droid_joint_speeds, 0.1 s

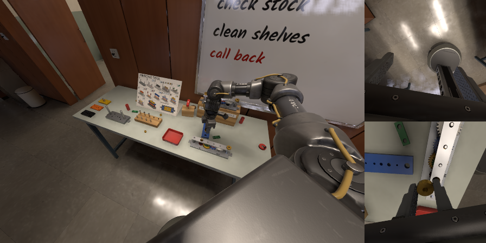R joints 83 54 -101 95 -73 -6 66, 496 -419 146, 0 0 -100, -90 43 -1, 29. L joints -27 139 29 104 -70 38 136, 467 428 474, 0 0 -100, 0 -100 0, 110. Torso joints 900. Base. Head -28 46. Camera 121 -38 747, 61 -33 -72, -47 -88 0

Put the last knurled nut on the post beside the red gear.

[0.22, -0.52, -0.34, -0.18, 0.15, 0.15, 1.25, 0.83, 0.01, 0.00, 0.00, 0.00, -0.01, 0.01, -0.01, 0.00, -0.006, 0.000, 0.000, 0.00, 0.00, 0.00]
